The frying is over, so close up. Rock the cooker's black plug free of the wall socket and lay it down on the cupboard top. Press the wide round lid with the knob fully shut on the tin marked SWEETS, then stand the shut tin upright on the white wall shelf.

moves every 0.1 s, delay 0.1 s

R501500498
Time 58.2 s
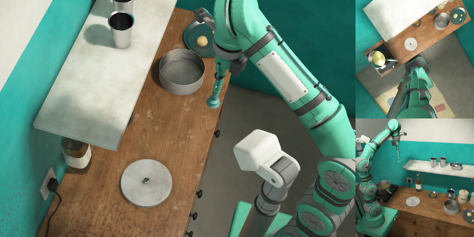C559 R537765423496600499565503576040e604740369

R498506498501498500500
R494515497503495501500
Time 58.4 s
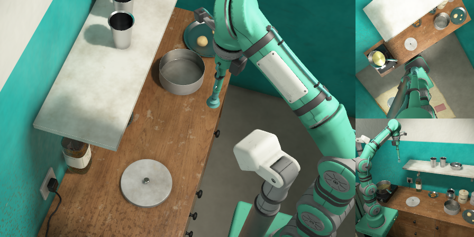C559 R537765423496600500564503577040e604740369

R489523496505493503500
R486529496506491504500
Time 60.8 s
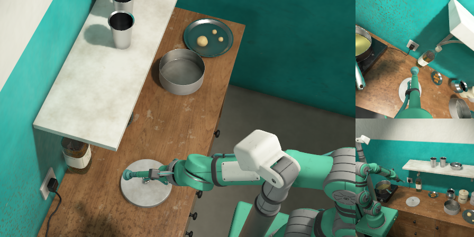C559 R483858417435571529482449584040e607747366

R492509498503497503500
R492509498503496503500
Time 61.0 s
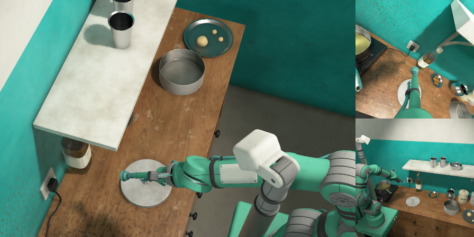C559 R481860417433569529481447582040e607751366

R491510498503496503500
R489510498503496505500
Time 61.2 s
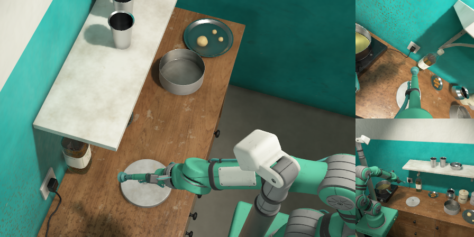C559 R478862417431567528479445581040e606755367

R488512498503496505500
R487513498503495505500
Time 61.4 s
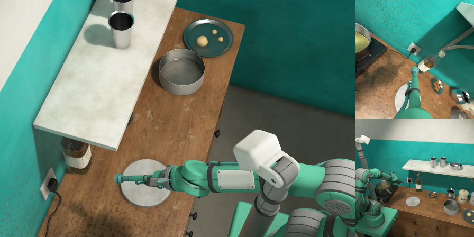C559 R476865417428564527479443579040e607761366

R486513498503495506500
R485514499504495507500
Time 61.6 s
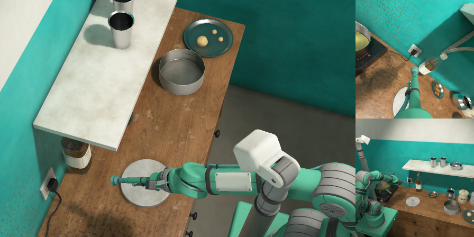C559 R473868417425561526478440577040e606766367

R479518499506494508500e478522510
R474522499507492510500e463513516
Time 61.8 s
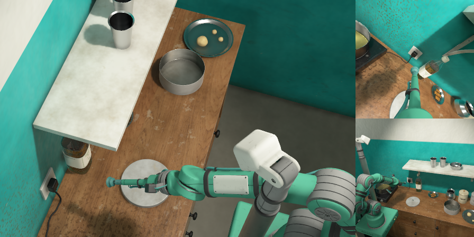C559 R469871417421556524478437575040e605773367

R471524501508492511500
R476522501508495510500
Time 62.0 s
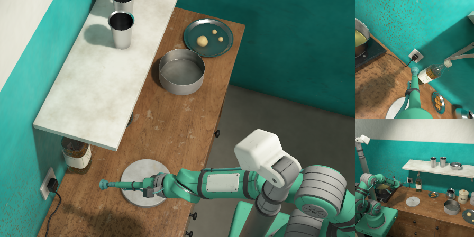C559 R463877417416550522478432570040e599776370

R479514499507496510500e471523513
R480515500507496509500e466518516
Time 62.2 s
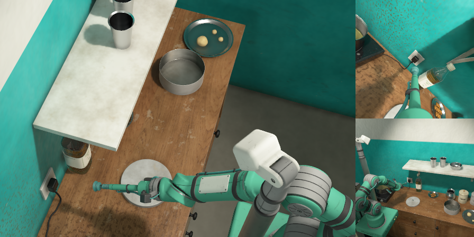C559 R457880417412543521481427565040e593781372

R479514501507497509500e464517517
R480513500506498509500e465520514
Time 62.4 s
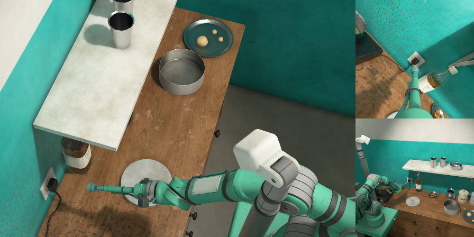C559 R453884418409536521483423561040e586785375

R481512500506498509500
R481512501507498509500e468526512
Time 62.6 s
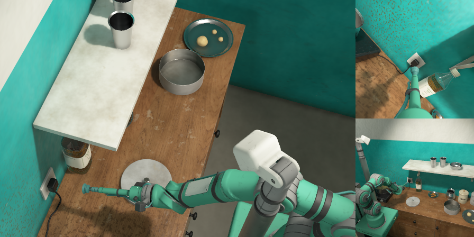C559 R449886418407531521487420559040e579788378

R481511502507499509500
R483511501506500508500e471527511
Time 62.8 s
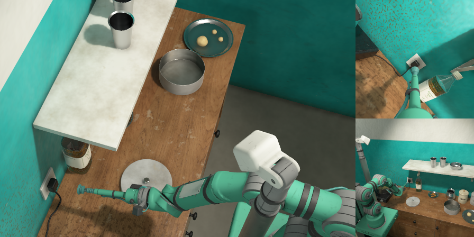C559 R444889418405522521492416553040e573793380

R488508500505500507500
R492504500504500505500e481514507
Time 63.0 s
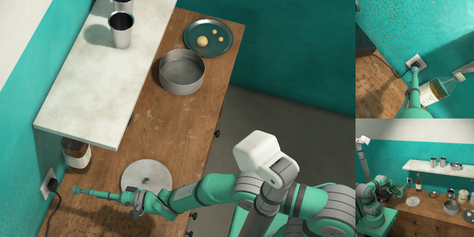C559 R440892419404516522497413550040e567799382

hold
hold
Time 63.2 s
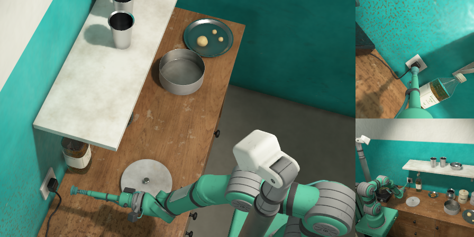C559 R438892419403513522499412548040e563802383

hold
hold
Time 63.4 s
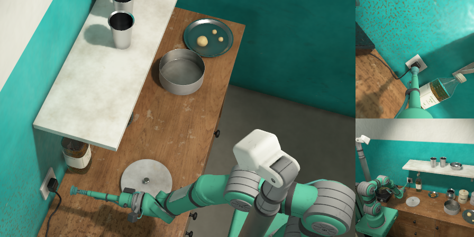C559 R438892419403512522500412548040e562802383

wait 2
R500499498
hold
R501499498
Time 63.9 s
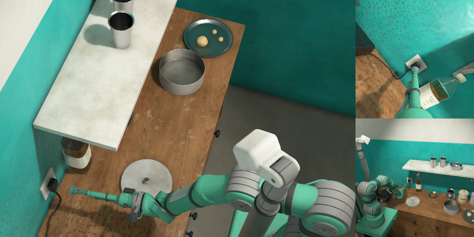C559 R438892419403512522500412548040e562802383

hold
hold
R495500501500500500460
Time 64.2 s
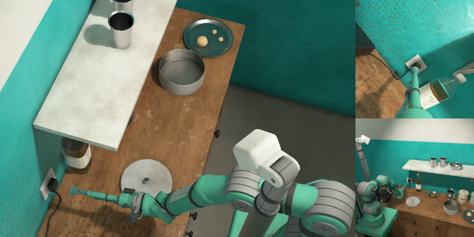C559 R438892419403512522500412548040e562802383

R489501503e487504506
R484502504500500501500e481504509
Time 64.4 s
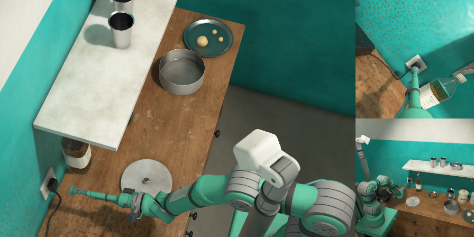C559 R438892419403512522500412548040e562802383

R482502505e479505509
R483501505e484507508
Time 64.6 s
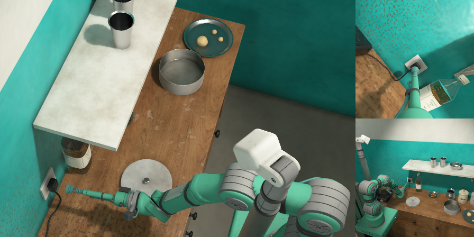C559 R434893420403512522500412548000e558803384

R485500504e488506506
R489500503
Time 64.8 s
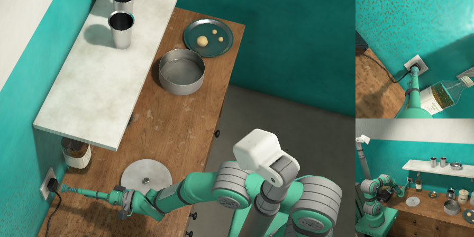C559 R430893422403512522500412548000e555804386

R491500502
R494499501
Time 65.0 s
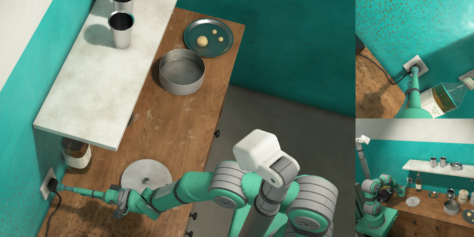C559 R427894423403512522500412548000e553805386

R496499500
hold
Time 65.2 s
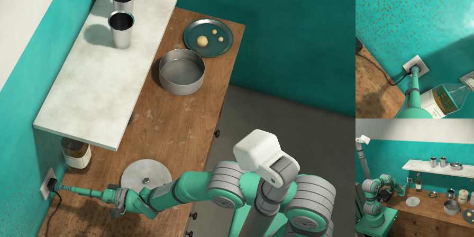C559 R425894423403512522500412548000e552806386

hold
hold
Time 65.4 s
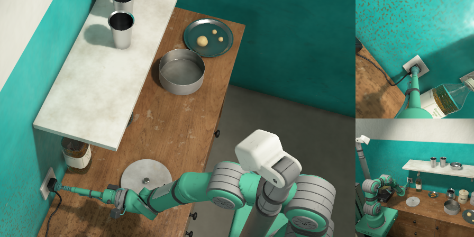C559 R425894423403511522501412548000e551806386

R503498498
R507498497499498499500
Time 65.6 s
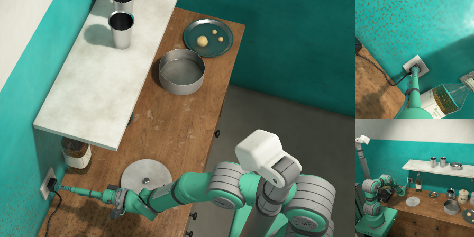C559 R425894423403511522501412548000e551806386

R509497496500495499500
R510498496500494500500
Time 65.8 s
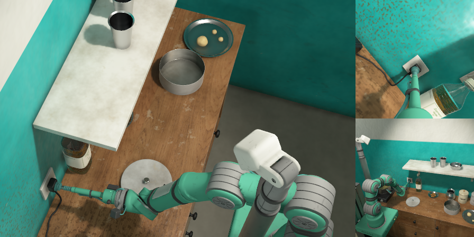C559 R425894423403512522500412548000e552806386

R510498496500498500500
R509498496500504500500
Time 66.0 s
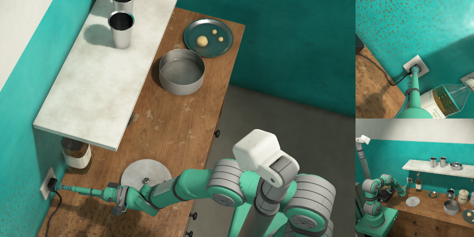C559 R426894423402512518499413548000e552805388

R509498495500507500500
R510498496500507500500
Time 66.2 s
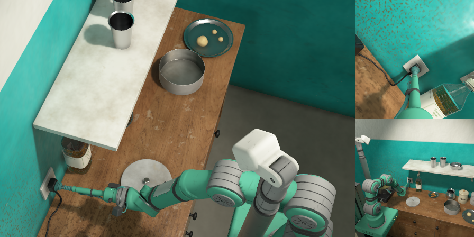C559 R426894423403511521500413549000e552805387

R509498496500501500500
R509498497500494499500
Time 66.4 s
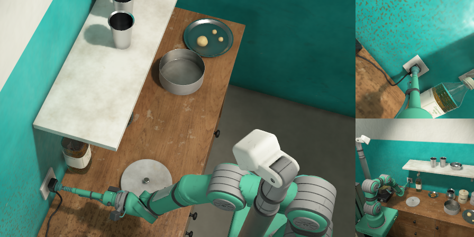C559 R426894422404511526503413548000e552805384

R509498497500491499500
R509498497500493500500
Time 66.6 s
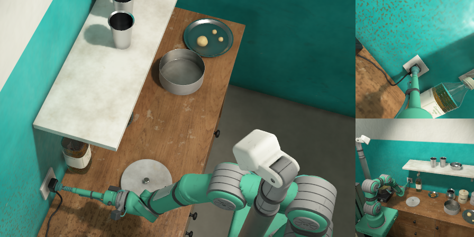C559 R426894423403512522501413549000e552805386

R508498496500499500500
R508498495501505500500
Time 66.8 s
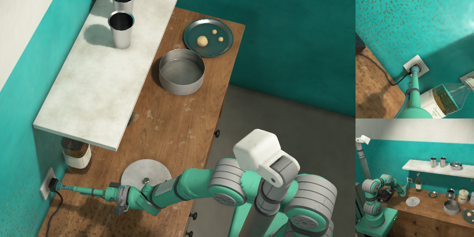C559 R427894423402512517498413549000e553805388

R508498495501507500500
R507498497500506500500
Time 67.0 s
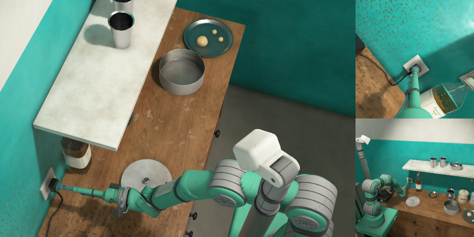C559 R427894422403511521500412548000e553805386

R504498498500501500500
R504499499500495500500
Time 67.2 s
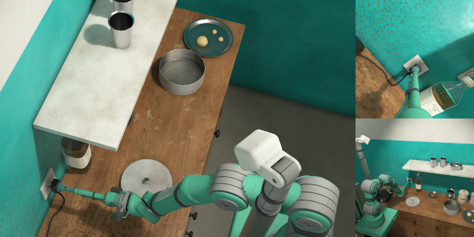C559 R428894422404512526503413548000e553805384

R503499499500491500500
R501499499500492500500
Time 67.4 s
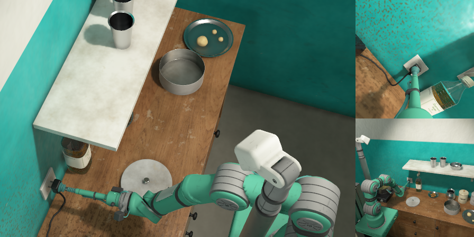C559 R429894422403512523501413549000e554804385

R501499498501495500500
hold
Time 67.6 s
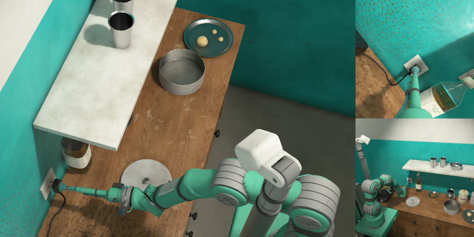C559 R429894422402512517498413549000e554804388

hold
R510499493496501499500
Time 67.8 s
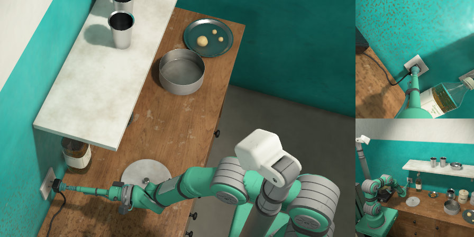C559 R429894422402512516497412548000e554804389

R519499490492503497500
R521500492490506494500
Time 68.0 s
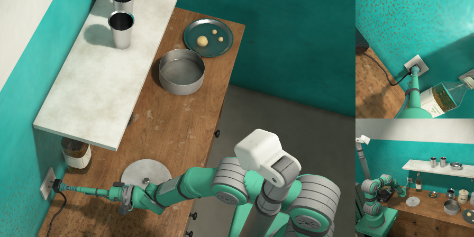C559 R431894421402513516497414550000e555803388

R519503495488508491500
R516504498488509490500
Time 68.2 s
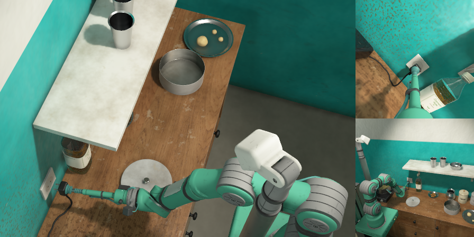C559 R435894420403518519496418557000e558799385

R514505500488509489500
R512505500488509488500
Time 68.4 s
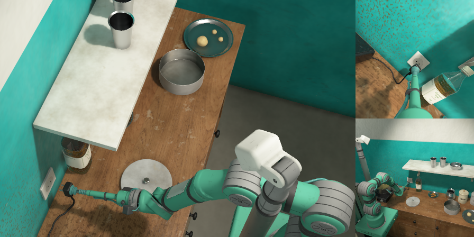C559 R439895420406526523494423564000e561794383

R512505500487509487500
R512505500487509488500
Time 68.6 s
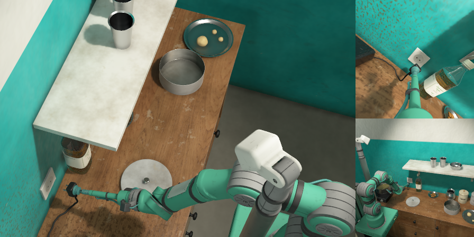C559 R442896420411537527493430571000e562789381

R511505500487509489500
R511505500487509489500
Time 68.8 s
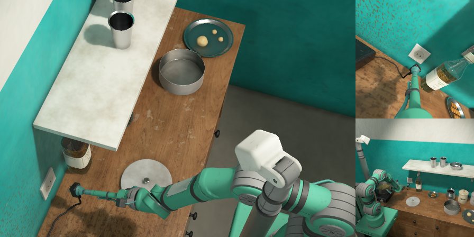C559 R444897421417547529492438578000e564784380

R511505500487509489500
R511506499487509489500
